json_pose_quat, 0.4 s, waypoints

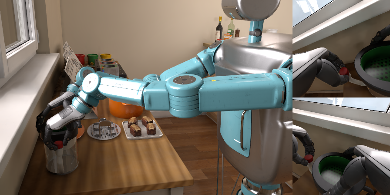R 734 -152 866, -2 54 -84, 100 6 2, 96, tips 20 -22 118, 23 114 119, 4 112 121. L 725 -37 864, 12 -22 -97, -91 -42 -2, 19, tips 15 -29 124, 22 -65 125, 4 -62 125. Base. Camera 626 791 1269, -20 -93 -30, -98 21 2
{"right": {"position": [0.734, -0.152, 0.866], "rotation": [0.197, -0.655, -0.701, -0.200], "gripper": 0.096, "thumb": [0.020, -0.022, 0.118], "index": [0.023, 0.114, 0.119], "middle": [0.004, 0.112, 0.121]}, "left": {"position": [0.725, -0.037, 0.864], "rotation": [0.059, 0.835, -0.535, 0.111], "gripper": 0.019, "thumb": [0.015, -0.029, 0.124], "index": [0.022, -0.065, 0.125], "middle": [0.004, -0.062, 0.125]}, "base": [0.000, 0.000, 0.000]}

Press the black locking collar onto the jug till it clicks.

{"right": {"position": [0.734, -0.151, 0.854], "rotation": [0.199, -0.658, -0.700, -0.194], "thumb": [0.017, 0.007, 0.124], "index": [0.020, 0.093, 0.124], "middle": [0.004, 0.101, 0.124]}, "left": {"position": [0.726, -0.037, 0.863], "rotation": [0.059, 0.835, -0.535, 0.110], "gripper": 0.025, "thumb": [0.016, -0.026, 0.125], "index": [0.021, -0.068, 0.126], "middle": [0.004, -0.064, 0.125]}}
